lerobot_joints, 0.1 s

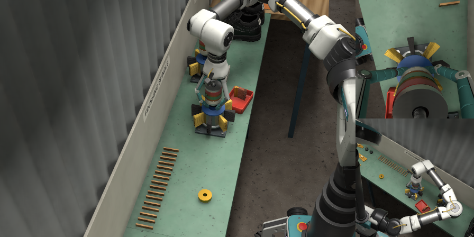R joints 118 53 -101 113 -78 90 -75, 466 -176 105, 3 0 -100, 69 -73 2, 27, tips 0 -19 198, 17 10 199, -18 11 199. Torso joints 261. Camera 435 956 1195, 10 -69 -71, -99 -10 -4
{"j1.pos": 117.9, "j2.pos": 53.2, "j3.pos": -100.7, "j4.pos": 112.5, "j5.pos": -77.8, "j6.pos": 90.3, "j7.pos": -75.1, "grip.pos": 15, "thumb_x.pos": 0.0, "thumb_y.pos": -18.7, "thumb_z.pos": 198.5, "index_x.pos": 17.1, "index_y.pos": 10.4, "index_z.pos": 198.7, "middle_x.pos": -17.8, "middle_y.pos": 11.2, "middle_z.pos": 199.0, "t1.pos": 261.4}

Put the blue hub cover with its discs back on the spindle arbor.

{"j1.pos": 117.9, "j2.pos": 53.3, "j3.pos": -100.7, "j4.pos": 112.6, "j5.pos": -77.8, "j6.pos": 90.3, "j7.pos": -75.1, "grip.pos": 17, "thumb_x.pos": 0.0, "thumb_y.pos": -20.5, "thumb_z.pos": 198.6, "index_x.pos": 18.6, "index_y.pos": 11.3, "index_z.pos": 199.2, "middle_x.pos": -19.2, "middle_y.pos": 11.6, "middle_z.pos": 199.3, "t1.pos": 261.4}
